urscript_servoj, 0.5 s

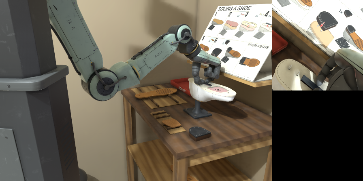R joints 51 15 103 -7 -75 7, 457 -475 934, 4 -10 -99, 51 -85 11, 1, tips 23 41 128, 25 68 131, 8 54 76, -14 52 67. Torso joints 693. Camera -494 -342 1236, 93 16 -33, 16 -99 -3
servoj([0.8902, 0.2559, 1.8016, -0.1167, -1.3129, 0.1235])
rq_move(254)
set_thumb([0.023, 0.041, 0.128])
set_index([0.025, 0.068, 0.131])
set_middle([0.008, 0.054, 0.076])
set_ring([-0.014, 0.052, 0.067])
set_torso([0.693])

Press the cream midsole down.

servoj([0.8900, 0.2549, 1.8002, -0.1172, -1.3105, 0.1239])
rq_move(230)
set_thumb([0.023, 0.034, 0.129])
set_index([0.024, 0.075, 0.131])
